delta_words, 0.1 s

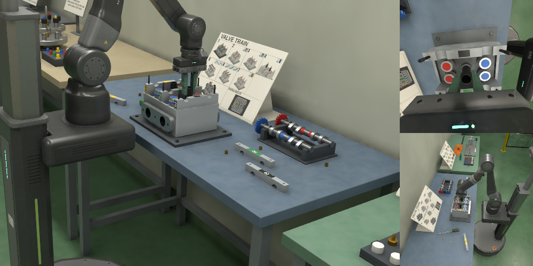R -10 543 1800, 0 100 0, -82 0 -57, 23. Base. Camera 695, 2 36 93, 100 -5 0

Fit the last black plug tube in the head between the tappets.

R down 5 tipaway 0 close 23 B500500500
